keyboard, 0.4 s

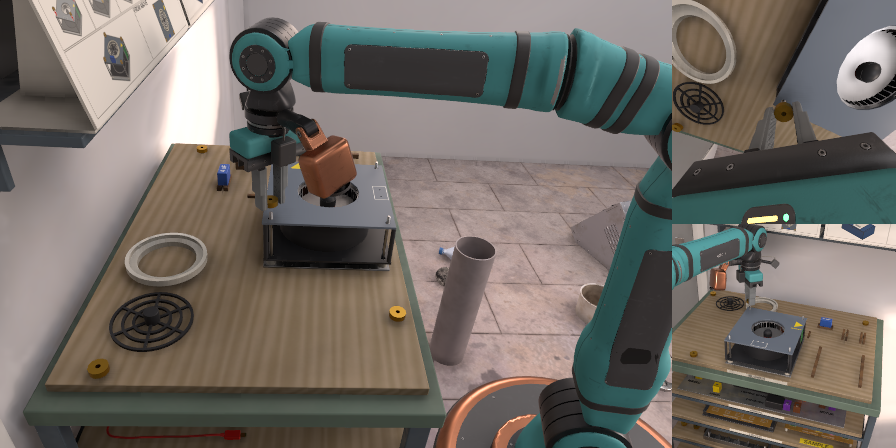R -77 412 671, 0 100 0, 73 0 68, 25. Camera 560, 4 56 83, 100 -7 0

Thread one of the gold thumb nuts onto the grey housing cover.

> a1 f9 s1 x8
